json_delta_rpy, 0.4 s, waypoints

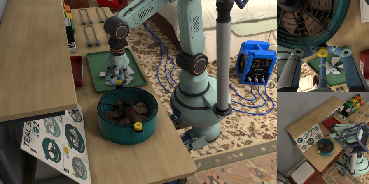R 364 97 119, 0 -1 -100, 55 -84 1, 22, tips 0 -19 146, 15 10 146, -18 10 146. Base. Camera 529 974 772, -22 -75 -62, -96 27 1

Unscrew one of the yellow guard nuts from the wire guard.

{"arm": {"position": {"x": -0.3, "y": 0.0, "z": 0.6}, "rotation": {"roll": 0.2, "pitch": 0.5, "yaw": 55.3}, "grip": 0.05, "thumb": {"thumb_x": 0.0, "thumb_y": 20.4, "thumb_z": -10.5}, "index": {"index_x": -23.1, "index_y": -17.2, "index_z": -15.6}, "middle": {"middle_x": 24.5, "middle_y": -13.3, "middle_z": -15.8}}, "base": {"forward": -0.1, "left": 0.2, "turn_left": 0.0}}
